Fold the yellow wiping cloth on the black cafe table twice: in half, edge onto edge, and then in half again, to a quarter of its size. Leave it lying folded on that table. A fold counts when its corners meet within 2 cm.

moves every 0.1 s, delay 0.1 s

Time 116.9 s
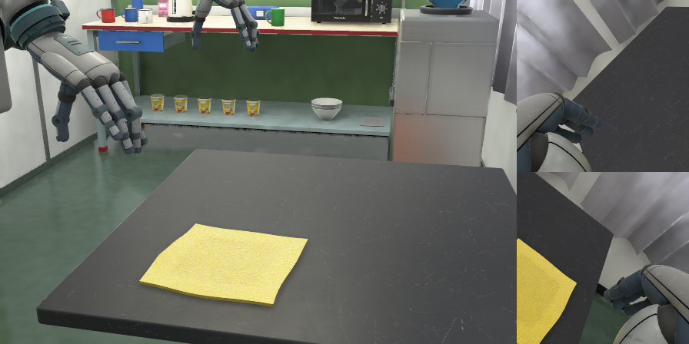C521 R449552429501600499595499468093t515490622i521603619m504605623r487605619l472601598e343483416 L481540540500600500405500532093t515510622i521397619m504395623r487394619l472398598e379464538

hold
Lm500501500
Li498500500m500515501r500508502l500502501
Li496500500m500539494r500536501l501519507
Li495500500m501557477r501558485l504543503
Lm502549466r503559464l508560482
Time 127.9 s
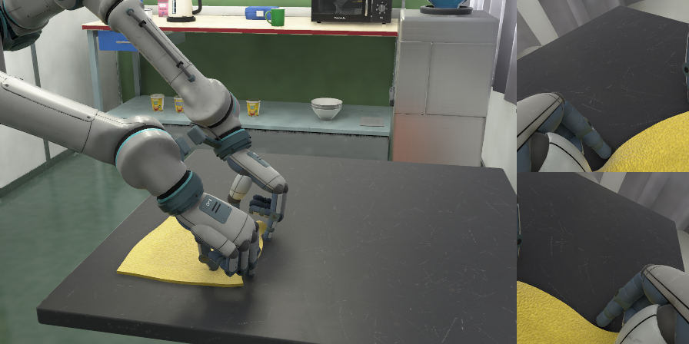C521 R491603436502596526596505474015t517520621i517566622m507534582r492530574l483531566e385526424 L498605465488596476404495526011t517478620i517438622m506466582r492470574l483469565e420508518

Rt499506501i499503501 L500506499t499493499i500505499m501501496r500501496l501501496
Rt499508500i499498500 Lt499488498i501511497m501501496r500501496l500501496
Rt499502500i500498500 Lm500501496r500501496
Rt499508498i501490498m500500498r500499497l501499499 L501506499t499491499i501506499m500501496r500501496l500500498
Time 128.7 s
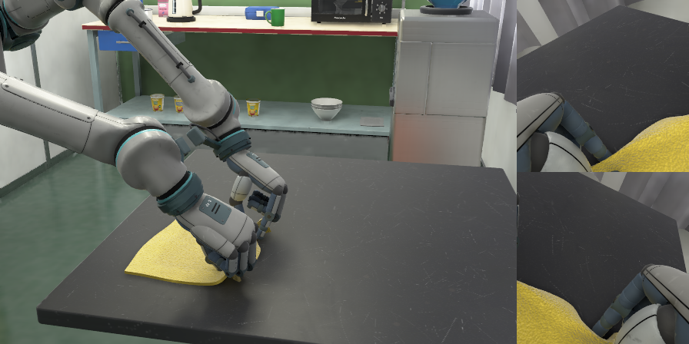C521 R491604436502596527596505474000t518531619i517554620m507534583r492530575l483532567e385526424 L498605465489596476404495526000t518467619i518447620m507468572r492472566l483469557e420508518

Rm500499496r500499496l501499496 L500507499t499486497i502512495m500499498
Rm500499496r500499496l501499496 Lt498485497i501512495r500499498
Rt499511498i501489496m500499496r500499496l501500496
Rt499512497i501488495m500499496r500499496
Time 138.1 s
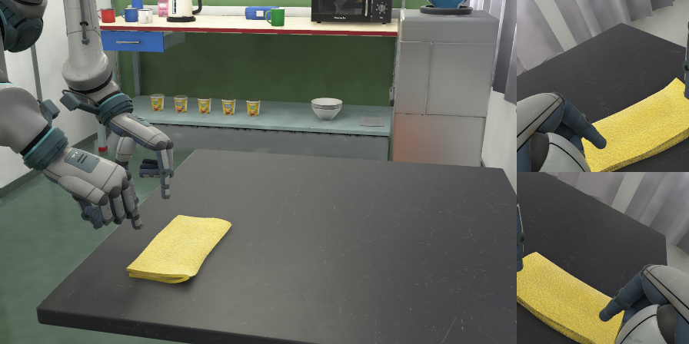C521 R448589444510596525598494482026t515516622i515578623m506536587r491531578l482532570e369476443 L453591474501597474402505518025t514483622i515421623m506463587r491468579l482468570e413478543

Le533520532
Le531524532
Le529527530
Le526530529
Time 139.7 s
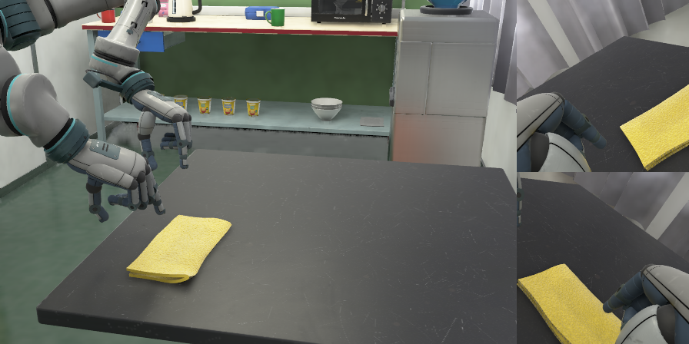C521 R453587450505598521599493513043t515505622i515590622m506536587r491531578l482532570e369480437 L459584495505596473406513532025t515483622i515421623m506463587r491468579l482468571e429514600

R516495519495474498500e519508519 L519471558500512494500
R516497519495472498500 L519470557500512493500
R517498518495472498500 L517474548500511494500
R517499518495472498500 L515478539501509495500
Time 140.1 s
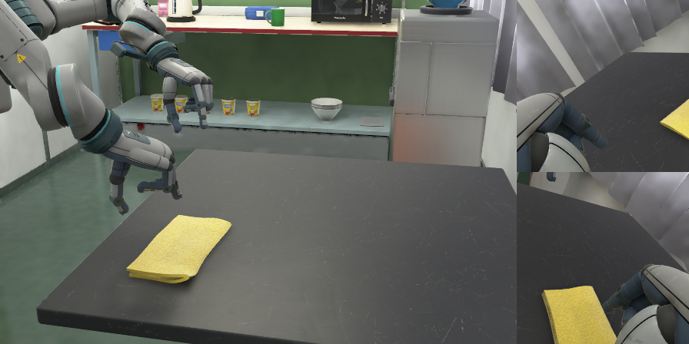C521 R460585458500599514584492554043t515505622i515590622m506536587r491531578l482532570e380485447 L468571522510595471416523549025t515483622i515421623m506463587r491468579l482468571e403532628

R517500519495473498500 L510485525501506497500
R517501518495473498500e521520517 L504494511
R516502518495473498500
R515503517496475498500 L500500500
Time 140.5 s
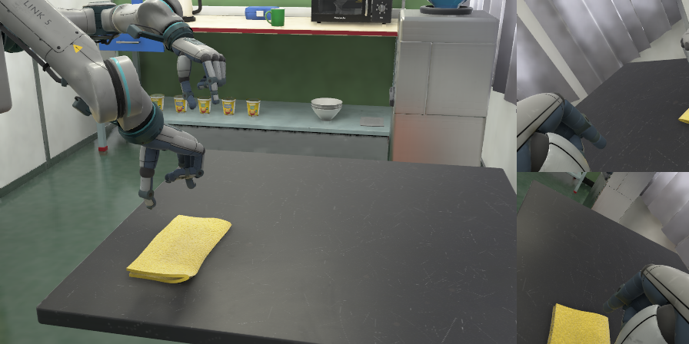C521 R466585465498600507559495580043t515505622i515590622m506536587r491531578l482532570e386491452 L471565530511595471421526555025t515483622i515421623m506463587r491468579l482468571e398537630

R513503515496479498500 L500500500
R510502512497483499500
R506501508498489499500
hold
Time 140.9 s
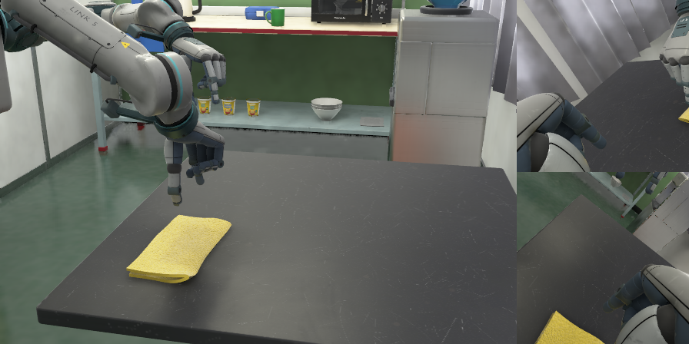C521 R471586472499600501530499595043t515505622i515590622m506536587r491531578l482532570e393500457 L471565531511595471421526555025t515483622i515421623m506463587r491468579l482468571e398537630

R500500500500499500500
hold
hold
hold
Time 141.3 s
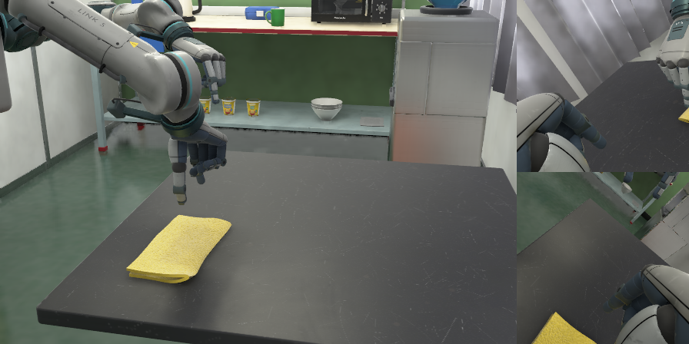C521 R472587472500600500526500597043t515505622i515590622m506536587r491531578l482532570e394502457 L471565531511595471421526555025t515483622i515421623m506463587r491468579l482468571e398537630

R501507502499500500500
R503517506497501501500
R504526509496501501500
R504530509495501501500
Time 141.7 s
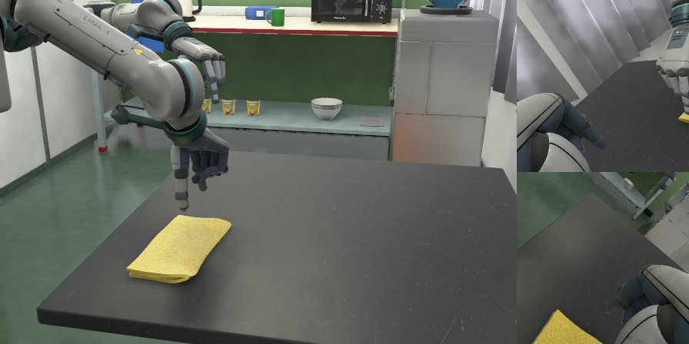C521 R473591474499600497527503596043t515505622i515590622m506536587r491531578l482532570e395504459 L471565530511595471421526555025t515483622i515421623m506463587r491468579l482468571e398537630

R503529507495501501500
R502525505496501501500 L500500500
R501518502498501500500
R500511500
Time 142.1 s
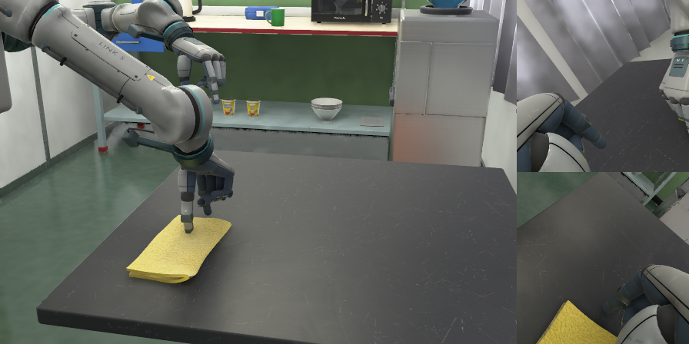C521 R474603477497600491528509596043t515505622i515590622m506536587r491531578l482532570e398512463 L471565531511595471421526555025t515483622i515421623m506463587r491468579l482468571e398537630

R499507499
hold
hold
R500506499t500501500i500499500
R499506498t500506500i500494501m500500499r500500498l501500500
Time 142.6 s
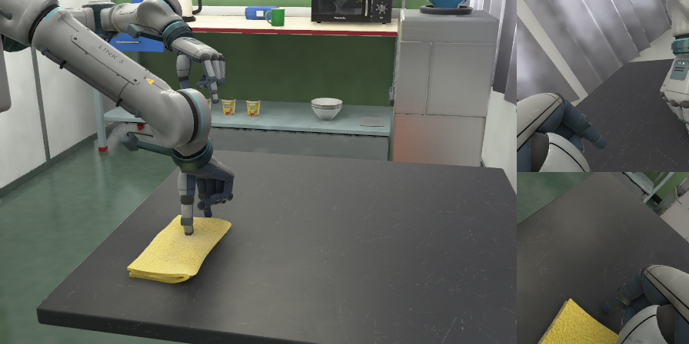C521 R474603477498600491528509595043t515505622i515590622m506536587r491531578l482532570e398512463 L471565531511595471421526555025t515483622i515421623m506463587r491468579l482468571e398537630

R499505497t500511500i500489501m501498496r500499496l501500497
R498505496t501515499i501484501m501498496r500499496l502499496
R498505495t500509500i500490501m500498496r500499496l502499496
R498506496t501514499i501485501m500498496r500499496l502500496
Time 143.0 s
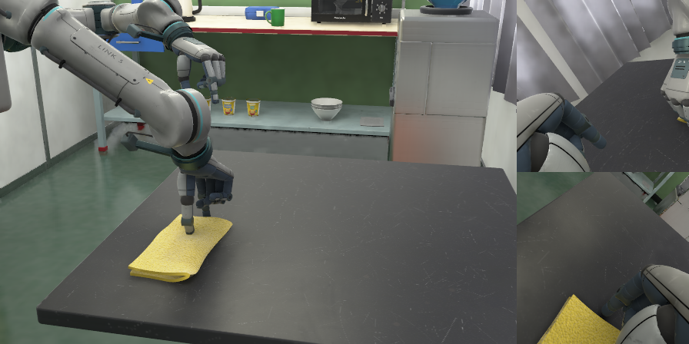C521 R474603475498600491528509595030t515514621i515583623m507534583r491530575l483531566e398512462 L471565531511595471421526555025t515483622i515421623m506463587r491468579l482468571e398537630

R498505496t500507499i500491500m500498496r500499496l501499496
R498505495t501511499i501486500m500499496r500499496l501499496
R498505496t501509499m500499496r500499496l501499496
R498505496t501516497i502483497m500499496r500499496
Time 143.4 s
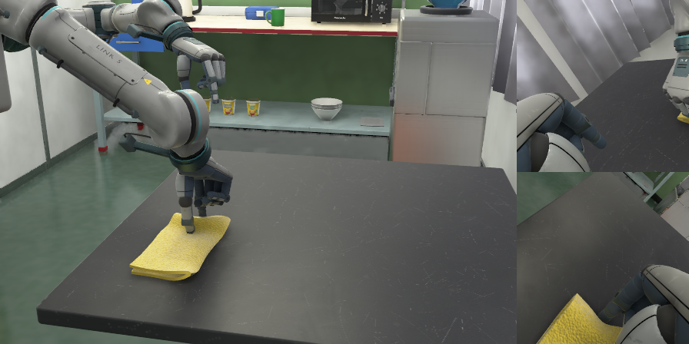C521 R473603474498600491528509595016t515521621i516572623m507532578r492529571l484530561e398512462 L471565531511595471421526555025t515483622i515421623m506463587r491468579l482468571e398537630

R498505496t501515497m500499496r500499496
R498504496t501514497i501488497m500499496r500499496l500501499
R498504497t501509499m500500497r500500496l500501499
R498504497m500500497l500501499
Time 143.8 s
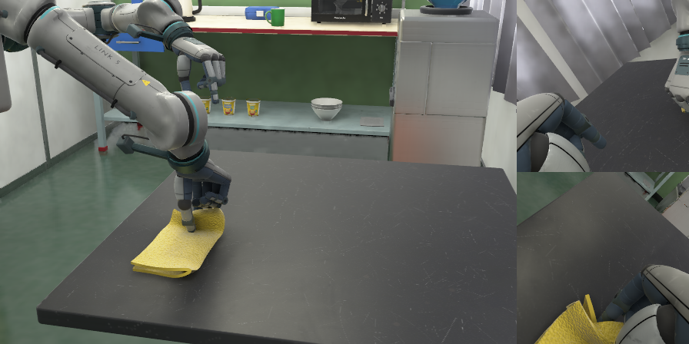C521 R473603472498600491528510595000t516533619i517561621m507531573r492528567l484530558e398511461 L471565531511595471421526555025t515483622i515421623m506463587r491468579l482468571e398537630

R498504497i500494499m500501498r500500497
R498504496t500506499m500501498r500500497
R498504496i501492499
R498505496t500505499i501492498
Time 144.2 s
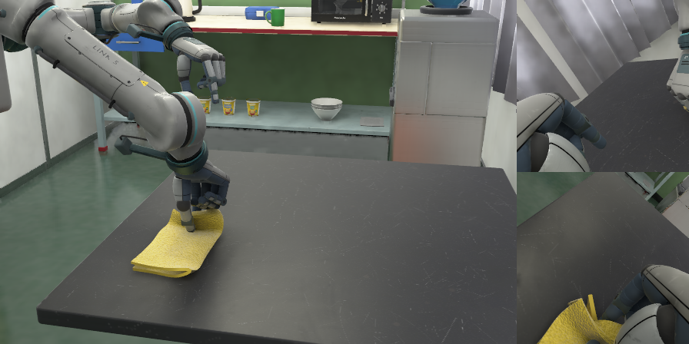C521 R472603471498600491528510595000t517537619i516561622m507532570r492528565l483531557e398511461 L471565531511595471421526555025t515483622i515421623m506463587r491468579l482468571e398537630

R498505495t500506499i502490498
R498504495t500507498i502490497r500501498
R498504495
R498505495t500509498i502487496
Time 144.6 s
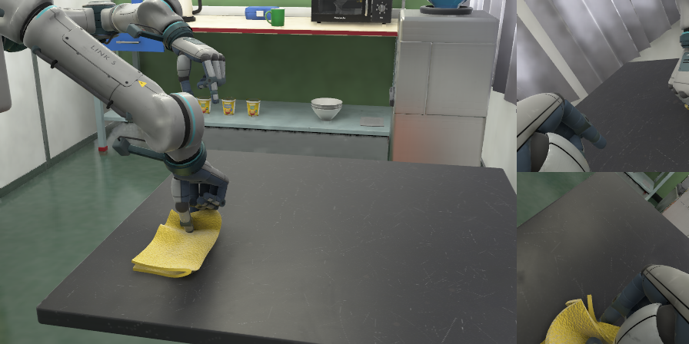C521 R472603470498600491528509595000t517539618i517560622m507533570r492529565l483531557e397511460 L471565531511595471421526555025t515483622i515421623m506463587r491468579l482468571e398537630

R498505495
hold
R499505497
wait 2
R499497498501500500500
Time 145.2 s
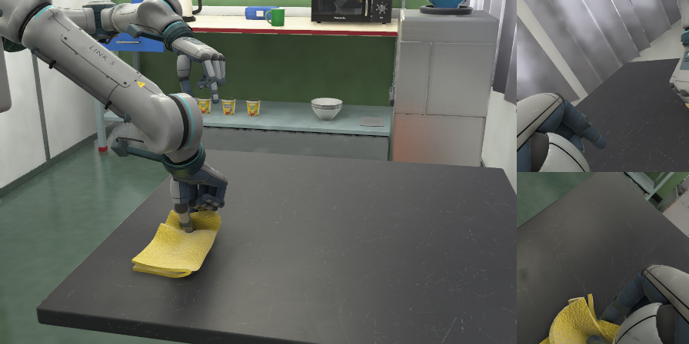C521 R472603469498600491528509595000t517541619i517561622m507533570r492529565l483531557e397511460 L471565531511595471421526555025t515483622i515421623m506463587r491468579l482468571e398537630

R499488497502501500500
R499480496504501499500
R498475494504501499500
R496475490504501499500
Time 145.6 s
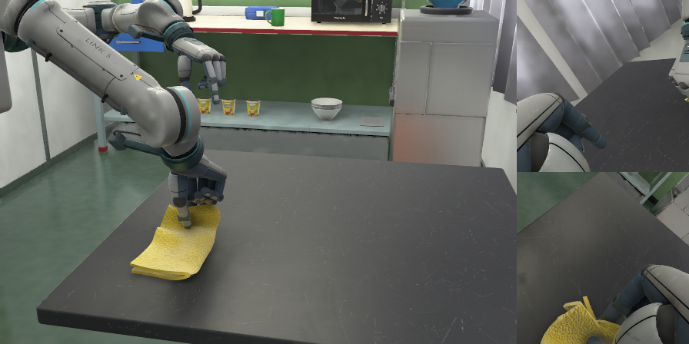C521 R471599468498600494529506595000t517540619i517559622m507533570r492529565l483531557e396507459 L471566530511595471421526555025t515483622i515421623m506463587r491468579l482468571e398537630

R495478485505501499500
R493486480505501498500
R491493477504501499500e494494488
R490500475504501499500e498500491
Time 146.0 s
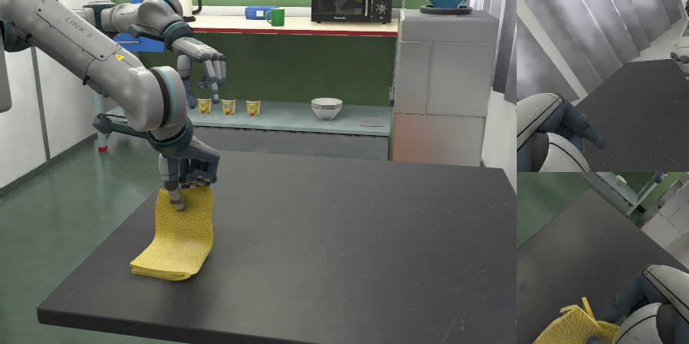C521 R469590462501600500531499595000t517540619i517559622m507533570r492529565l483531557e393501454 L471565531511595471421526555025t515483622i515421623m506463587r491468579l482468571e398537630

R491506476504501499500e500504491
R492510478504501499500e500507488
R493512479504501499500e500509489
R494511484503501499500e502509494
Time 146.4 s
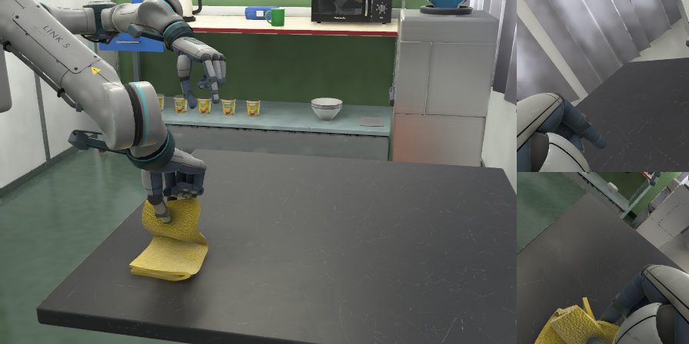C521 R466591452502600506532493594000t517540619i517559622m507533570r492529565l483531557e392502449 L471565531511595471421526555025t515483622i515421623m506463587r491468579l482468571e398537630

R495510488
R497506494501500500500
hold
hold
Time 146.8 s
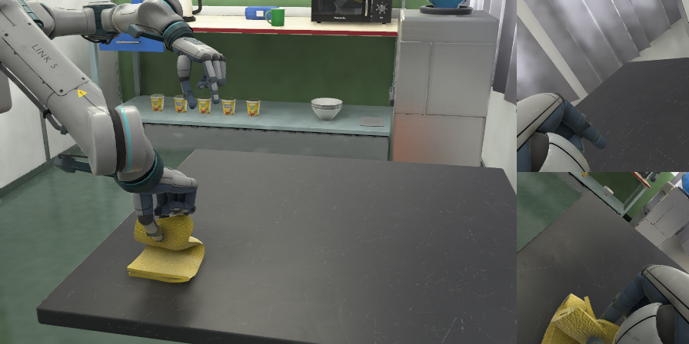C521 R464595447503599510533489594000t517540619i517559622m507533570r492529565l483531557e393505447 L471565531511595471421526555025t515483622i515421623m506463587r491468579l482468571e398537630

hold
R501500498506500498500
R502501495512500495500
R502503491516501494500
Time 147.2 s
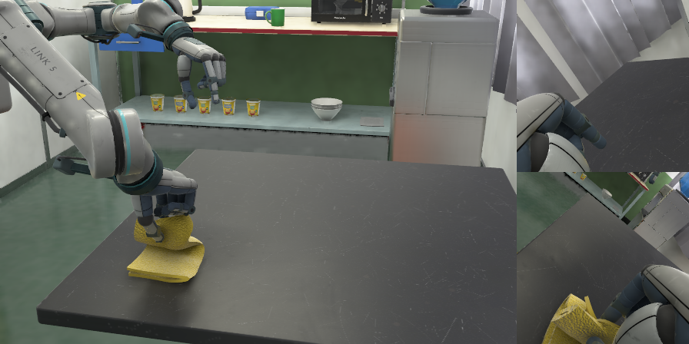C521 R464595447504599513533486593000t517540619i517559622m507533570r492529565l483531557e392506445 L471565531511595471421526555025t515483622i515421623m506463587r491468579l482468571e398537630

R501504492517501494500e500525480
R501504493515500494500e500525486
R501503496512500495500t500507498i501488497
R501502498t499501500i500494499m500500503r500500502l500500502
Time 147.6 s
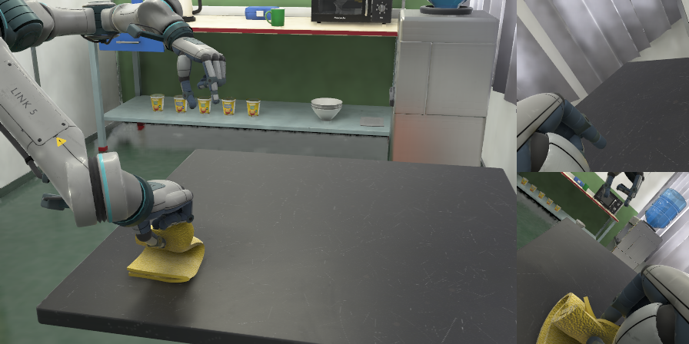C521 R465596444513593536531462587000t517540619i517559622m507533570r492529565l483531557e392516437 L471565531511595471421526555025t515483622i515421623m506463587r491468579l482468571e398537630

R500501499502500499500t499490502i499505501m500501505r500499506l500500506
Rt499483502i499513501m500503513r499502510l499501511
Rt499484502i499515501m500504511r499502507l499501507
Ri500509500m500503508r499502505
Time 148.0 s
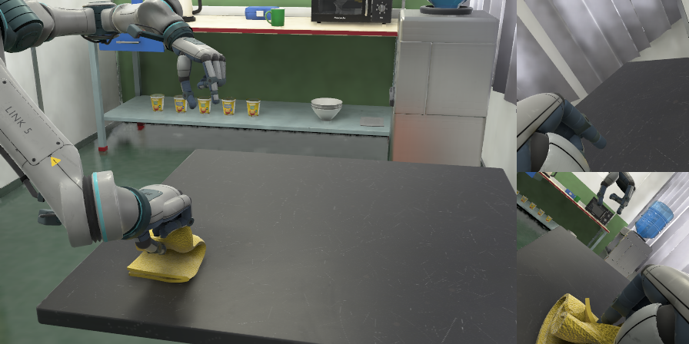C521 R465596444515590541530456585003t515531621i516564623m507534577r492529571l483531563e391519434 L471565531511595471421526555025t515483622i515421623m506463587r491468579l482468571e398537630

Rt500496500i500503500m499501505r500501503l500501502
Rr500501503l500501502
Rl500501505
Rm500500501
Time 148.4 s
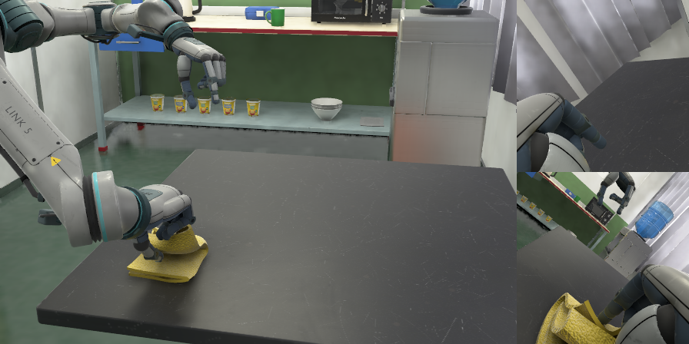C521 R465596444515590541530456585018t515522622i515573623m506536587r491531578l482532568e391519434 L471565531511595471421526555025t515483622i515421623m506463587r491468579l482468571e398537630

hold
hold
R498499494496500502500t500497500i500503500
R495498487491500504500t500495500i500505500
R494499484489500504500
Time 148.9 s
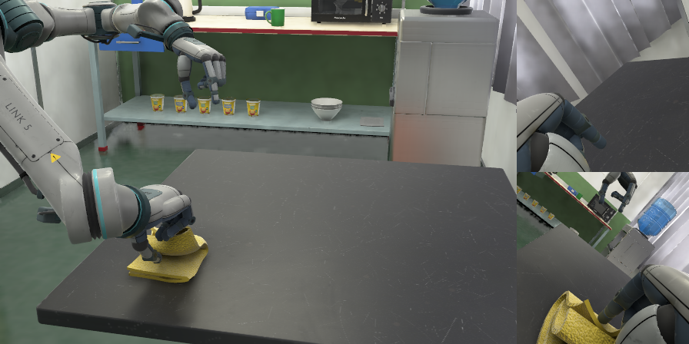C521 R464596441512593536531462587022t515519622i515576623m506536587r491532578l482533570e391517435 L471565531511595471421526555025t515483622i515421623m506463587r491468579l482468571e398537630

R494500486489500504500
R497500491
R499500497498500501500
hold
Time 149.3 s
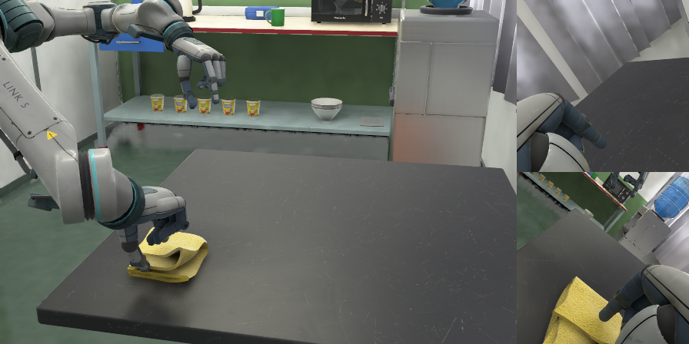C521 R462596436509596526532472590025t515517622i515578623m506536587r491532578l482533570e391514437 L471565531511595471421526555025t515483622i515421623m506463587r491468579l482468571e398537630

hold
hold
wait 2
R500499501499500500500t500496501i499505500
R500495503497498501500
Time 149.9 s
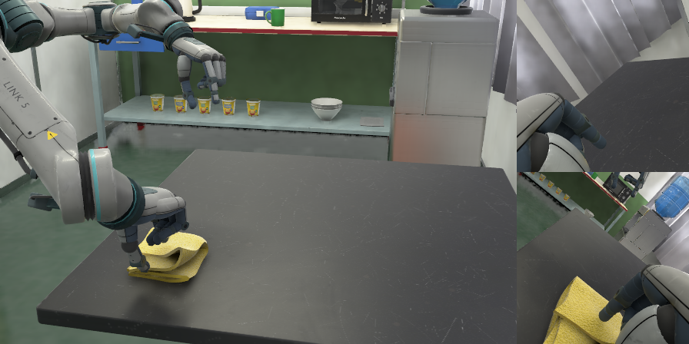C521 R462596437509596526532473591027t515516622i515579623m506536587r491532578l482533570e392514437 L471565531511595471421526555025t515483622i515421623m506463587r491468579l482468571e398537630

R499492507495497501500
R498494514494497502500t500499500i500501500
R497498518493496503500
R497506517493496503500
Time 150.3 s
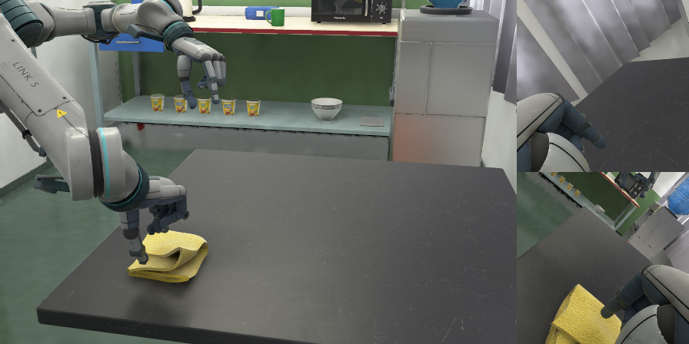C521 R461594441506598519529480594031t515513622i515583623m506536587r491532578l482533570e392509441 L471565531511595471421526555025t515483622i515421623m506463587r491468579l482468571e398537630

R498513514493496502500
R499516509494497501500
R499514505496498501500
R500509501498499501500
